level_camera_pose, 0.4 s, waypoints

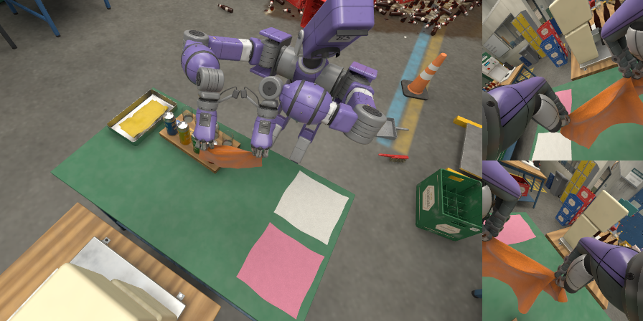R -60 718 499, -1 100 0, -14 0 -99, 0, tips 15 35 123, 22 44 123, 4 44 124, -13 47 122. L 95 717 481, 0 100 -1, 14 1 99, 0, tips 16 -36 123, 17 -49 125, 5 -44 125, -13 -47 122. Base. Camera 1035, 5 85 53, 100 -6 0
R485679375499600500486500401000t500500500i500500500m500500500r500500500 L524679370500600499514501599000t500500500i500500500m500500500r500500500 B500500500

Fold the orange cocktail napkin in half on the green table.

Rt503518493i497490495m501497498 Lt501483494i502514494m500504498 B492484506
